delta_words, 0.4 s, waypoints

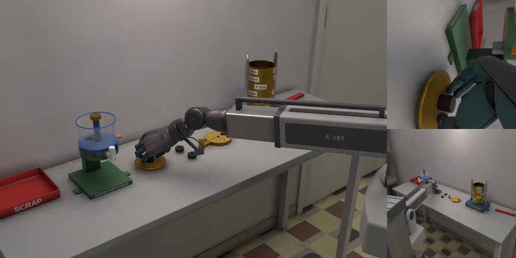R -141 738 1315, -31 75 58, -88 1 -48, 34, tips 15 23 121, 20 71 123, 4 73 123, -12 74 119, -28 75 108. Camera 765, 0 44 90, 100 0 0

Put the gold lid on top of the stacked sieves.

R right 0 tipaway 0 close 15t500506500i500493500m500491500r500493500l500493500
